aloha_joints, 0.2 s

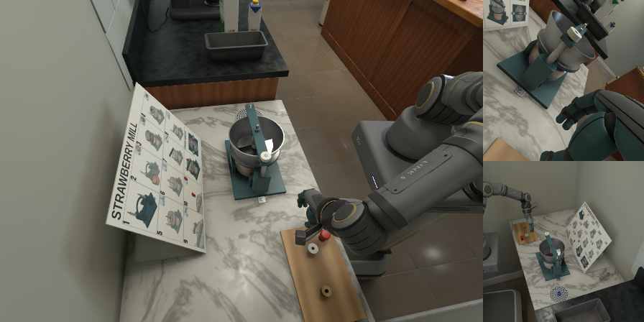R joints -70 44 -32 92 -7 73 131, 393 215 129, 0 -1 -100, 7 -100 1, 38, tips 13 14 104, 20 65 105, 6 65 105. Torso joints 576. Base. Camera 566 455 666, -2 -60 -80, -100 0 3
[-1.219, 0.775, -0.562, 1.602, -0.130, 1.270, 2.281, 0.48, 0.013, 0.014, 0.104, 0.020, 0.065, 0.105, 0.006, 0.065, 0.105, 0.576, 0.000, 0.000, 0.000]

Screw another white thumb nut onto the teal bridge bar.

[-1.270, 0.885, -0.497, 1.581, -0.100, 1.188, 2.344, 0.47, 0.013, 0.013, 0.104, 0.020, 0.065, 0.105, 0.006, 0.065, 0.105, 0.576, 0.000, 0.000, 0.000]
